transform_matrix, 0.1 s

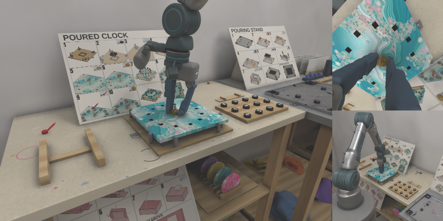R 599 36 38, 12 2 -99, 97 20 12, 25. Base. Camera 253 497 280, 57 -72 -39, -79 -62 -2
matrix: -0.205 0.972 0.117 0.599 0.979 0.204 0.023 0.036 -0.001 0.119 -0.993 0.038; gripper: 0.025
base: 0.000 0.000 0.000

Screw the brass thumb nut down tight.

matrix: 0.003 0.993 0.118 0.598 1.000 -0.003 -0.002 0.033 -0.002 0.118 -0.993 0.037; gripper: 0.000
